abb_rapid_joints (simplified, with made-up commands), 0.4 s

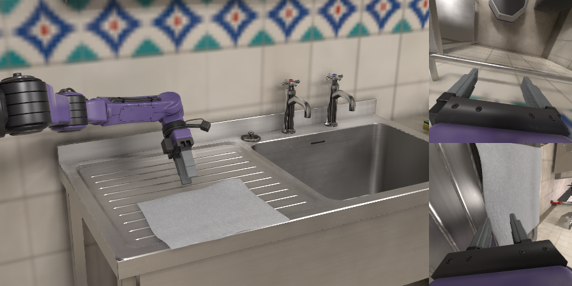R joints 68 21 -87 50 -150 116 -20, 298 -682 45, -67 0 -75, -75 0 67, 41. L joints 137 -7 41 56 11 -104 70, 553 -6 351, 0 0 -100, 0 100 0, 94. Torso joints 840. Camera -1068 -110 683, 85 -40 -34, -43 -90 0
T_ROB_R: MoveAbsJ [68.5,20.6,-87.1,50.2,-149.5,115.9,-19.8], v10, fine, tool0;
T_ROB_R: g_MoveTo 40.7;
T_ROB_L: MoveAbsJ [137.2,-7.2,41.0,55.9,10.6,-104.2,70.3], v10, fine, tool0;
T_ROB_L: g_MoveTo 94.0;
Set_torso [839.7];

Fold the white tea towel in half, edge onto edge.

T_ROB_R: MoveAbsJ [77.0,14.8,-85.1,75.2,-135.7,103.3,-31.4], v300, fine, tool0;
T_ROB_R: g_MoveTo 75.2;
T_ROB_L: MoveAbsJ [137.3,-7.2,41.0,56.0,10.6,-104.1,70.3], v10, fine, tool0;
